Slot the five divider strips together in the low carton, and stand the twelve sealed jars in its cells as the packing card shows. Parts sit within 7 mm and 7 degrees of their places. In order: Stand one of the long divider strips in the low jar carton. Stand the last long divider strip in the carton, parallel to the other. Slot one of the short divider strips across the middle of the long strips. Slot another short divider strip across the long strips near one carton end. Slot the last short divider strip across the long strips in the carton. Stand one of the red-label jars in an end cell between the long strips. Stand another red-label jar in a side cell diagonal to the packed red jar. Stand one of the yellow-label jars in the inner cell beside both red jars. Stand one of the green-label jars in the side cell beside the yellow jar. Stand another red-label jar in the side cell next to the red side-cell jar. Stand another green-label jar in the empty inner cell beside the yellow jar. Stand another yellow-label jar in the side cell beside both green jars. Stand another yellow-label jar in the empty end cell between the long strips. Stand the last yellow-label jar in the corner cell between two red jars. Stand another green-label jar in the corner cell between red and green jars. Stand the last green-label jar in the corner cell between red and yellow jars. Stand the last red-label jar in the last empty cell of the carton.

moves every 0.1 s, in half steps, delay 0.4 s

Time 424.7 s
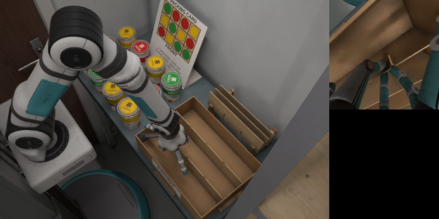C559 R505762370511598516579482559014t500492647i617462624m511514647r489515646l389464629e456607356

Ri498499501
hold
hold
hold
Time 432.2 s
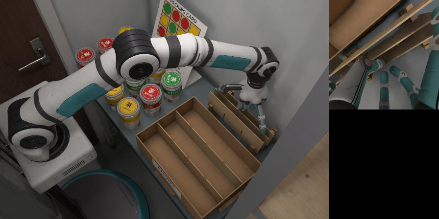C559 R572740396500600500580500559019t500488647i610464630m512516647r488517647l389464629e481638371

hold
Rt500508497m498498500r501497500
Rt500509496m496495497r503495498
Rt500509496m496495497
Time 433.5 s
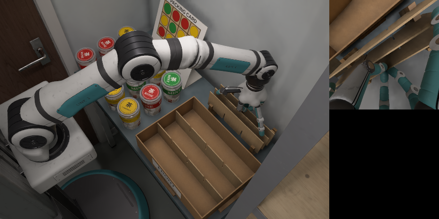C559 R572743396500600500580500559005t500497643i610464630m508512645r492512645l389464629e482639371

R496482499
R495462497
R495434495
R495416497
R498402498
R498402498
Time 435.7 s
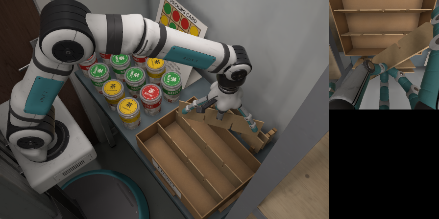C559 R541712373499600502527499596005t500498643i610464630m508512645r492512645l389464629e452605358

R481530487502462500500
R481530485502462500500
R479528486502462500500
R481530485502462500500
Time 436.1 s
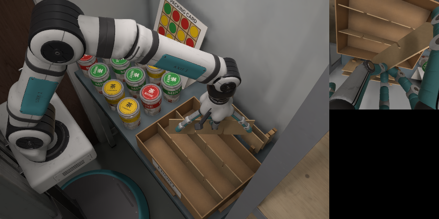C559 R535717368498600502499498600005t500498643i610464630m508512645r492512645l389464629e448603355

R481530485502462500500
R481528485502464498500
R481526487500466498500
R486522490500470500500
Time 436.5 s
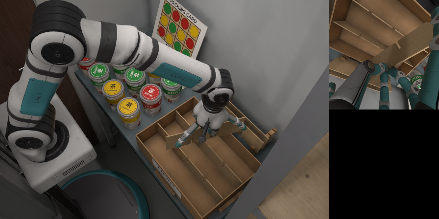C559 R531724366498600503471496596005t500498643i610464630m508512645r492512645l389464629e449603355

R490516492500478500500
R493508493502488500500
R493502497502494500500
R496500499
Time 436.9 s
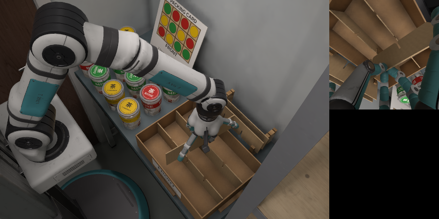C559 R528729363497600503449496586005t500498643i610464630m508512645r492512645l389464629e450603354

hold
hold
R501506496502502502500
R501516494505504503500
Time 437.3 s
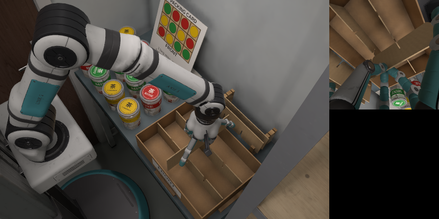C559 R527732362497600504439495579005t500498643i610464630m508512645r492512645l389464629e450604353

R501526494505502503500
R501532496
R500540498
R498544498
R498548498
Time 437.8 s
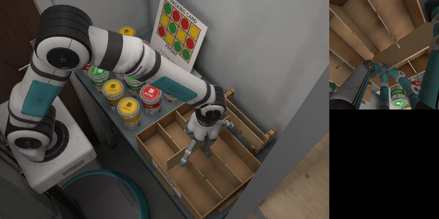C559 R527734362496600506441493580005t500498643i610464630m508512645r492512645l389464629e452605353

R498552498
R498554498
R498552500
R498546500
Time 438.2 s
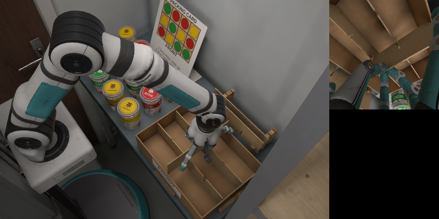C559 R527742361495600507441492580005t500498643i610464630m508512645r492512645l389464629e458608353

R498538498
R498526498
R498516498
R498508500
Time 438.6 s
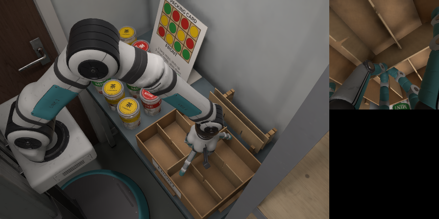C559 R527754361495600507441492580005t500498643i610464630m508512645r492512645l389464629e464614353

hold
hold
hold
Rt500496501m502502500r498502500
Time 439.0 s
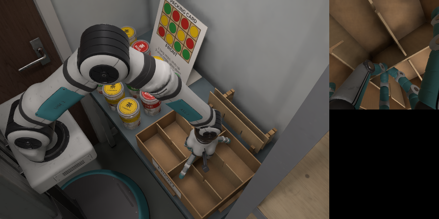C559 R527761361495600507441492580005t500498643i610464630m508512645r492512645l389464629e468617353

hold
Rm502502500r498502500
Rt500496501m502502500r498502500
Rt500493503m501502501r499502501
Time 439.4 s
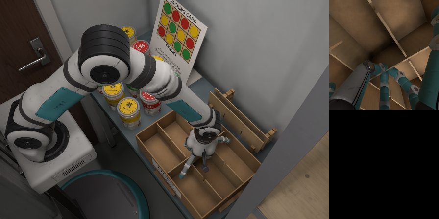C559 R527761361495600507441492580005t500498643i610464630m508512645r492512645l389464629e468617354

Rm501501502
Rt500496502m500499501r500500501
hold
Rm500499501r500499501
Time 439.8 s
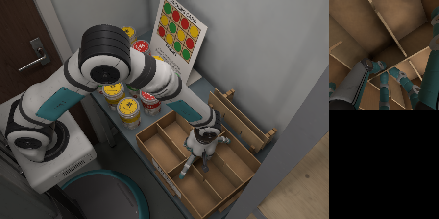C559 R527761361495600507441492580013t500493644i610464630m510515644r490514645l389464629e468617354

Rm500500501
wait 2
R498480498
R498458498
R500432500500502500500
R503418504500504500500
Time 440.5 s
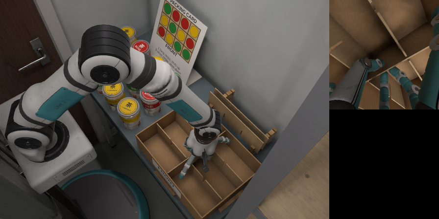C559 R527761361495600507441492580017t500487647i610464630m511515647r489515647l389464629e468617354

R517422513500514500500
R529438523498526502500
R541458531496534503500
R545472534496538501500
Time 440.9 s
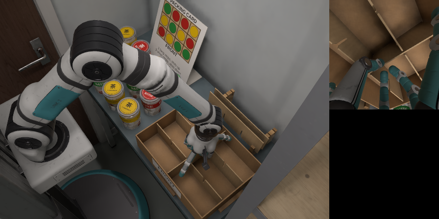C559 R527753361495600507441492580017t500487647i610464630m511515647r489515647l389464629e464613353

R546480536498538500500
R546480536498538500500
R545478534498538500500
R545478534498538500500
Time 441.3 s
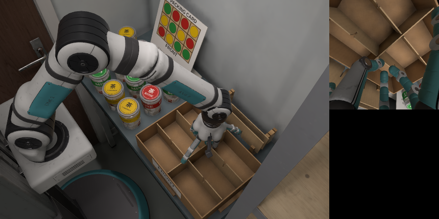C559 R533740366496600506455493589017t500487647i610464630m511515647r489515647l389464629e460610355

R545480534498538500500
R543482534498538500500
R539484531498538498500
R534490526498538498500
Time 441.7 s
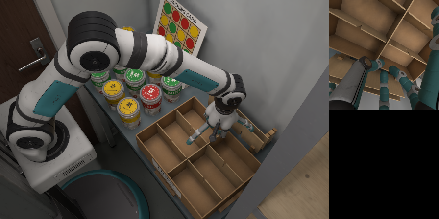C559 R543735374497600505483495598017t500487647i610464630m511515647r489515647l389464629e463613358

R529496523498538498500
R524504518498538500500
R521506516498538500500
R519508517498538498500
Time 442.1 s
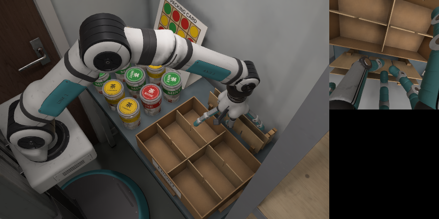C559 R553732381497600504511497599017t500487647i610464630m511515647r489515647l389464629e468618362

R518508517500540498500
R517506515500538498500
R519506515498538498500
R519508515498538498500
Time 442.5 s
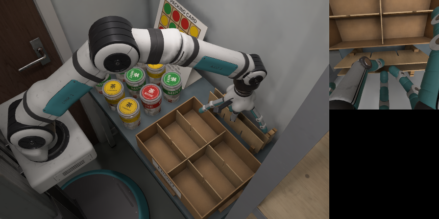C559 R559732386498600502539499592017t500487647i610464630m511515647r489515647l389464629e471622364

R517508515500534498500
R514506511500530498500
R510502508500522500500
R505500505500514500500
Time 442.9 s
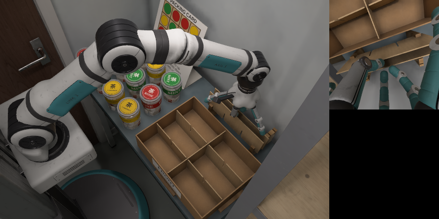C559 R563734389500600501563500577017t500487647i610464630m511515647r489515647l389464629e474626367

hold
hold
hold
R498508500
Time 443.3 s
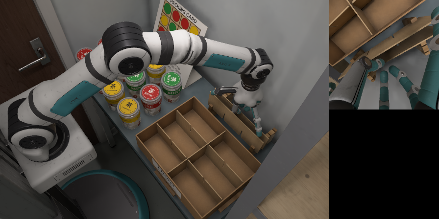C559 R566736392500600500579500562017t500487647i610464630m511515647r489515647l389464629e477630368

R498520500
R498524498
R500522498
R500518498
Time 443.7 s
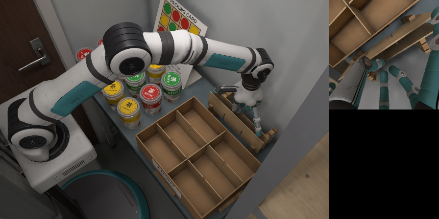C559 R567736393500600500580500559017t500487647i610464630m511515647r489515647l389464629e477630369

R498514498
hold
hold
hold
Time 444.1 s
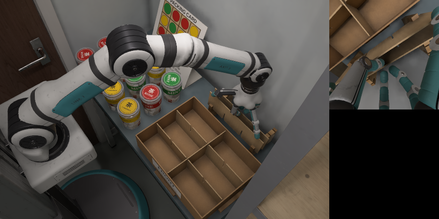C559 R567741393500600500580500560017t500487647i610464630m511515647r489515647l389464629e478632369

Rt500509496m497496499r503495498
Rm496495497r504495497
Rt500509496m496495497r504495497
Rt500508496m496495497r504495497
Rt500508496m496495497r503495497
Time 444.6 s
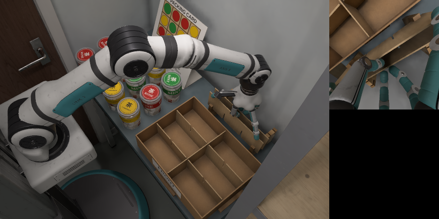C559 R567743393500600500580500560017t500487647i610464630m511515647r489515647l389464629e479633369

Rt500508496
Rt500508495m497495497
hold
Rr503495497
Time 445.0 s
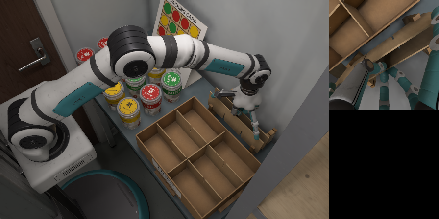C559 R567743393500600500580500560006t500495644i610464630m508511645r492511645l389464629e479633369

hold
hold
hold
R498484498
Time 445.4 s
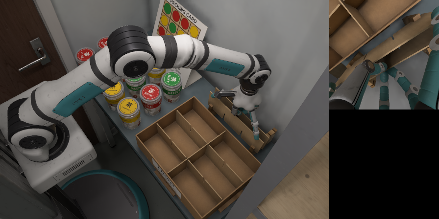C559 R567743393500600500580500560004t500496644i610464630m507511645r492511645l389464629e479633369

R495464497
R495436497
R495414497
R496402499
R498402498
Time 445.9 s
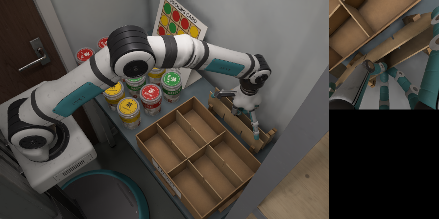C559 R567742393500600500580500560004t500496644i610464630m507511645r493511645l389464629e478633369

R497414493498496502500
R491432483498492502500
R481462467500482500500
R472484450500474500500
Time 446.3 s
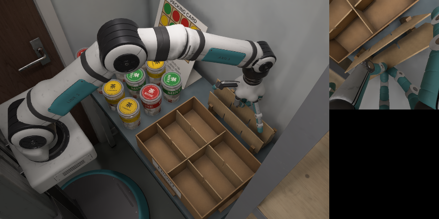C559 R566728392501600500580499560004t500497643i610464630m507511645r493511645l389464629e474626368

R463496436500468502500
R462498432502464502500
R462500430502462500500
R462500430500462500500
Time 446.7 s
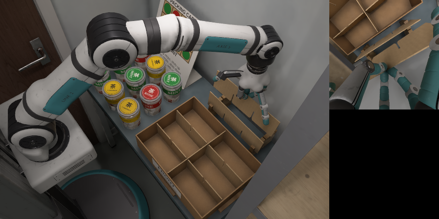C559 R565712389500600500576500565004t500497643i610464630m507511645r493511645l389464629e469620365

R460498430500462500500
R462498430500462500500
R465500433500462500500
R468506441500462502500
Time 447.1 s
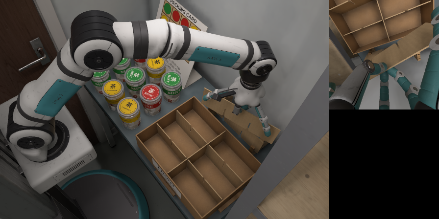C559 R557712375500600501557499582004t500497643i610464630m507511645r493511645l389464629e463613359

R473514454500462502500
R479522467500462500500
R485526476500462500500
R488528478500462500500
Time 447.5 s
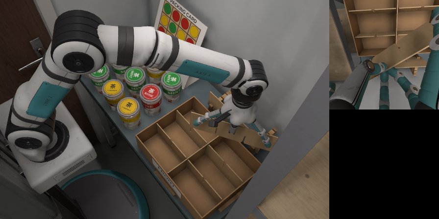C559 R550712360500600501532499595004t500497643i610464630m507511645r493511645l389464629e457608353

R488530480502462500500
R486530480502462500500
R488530480502464500500
R488528480502464498500
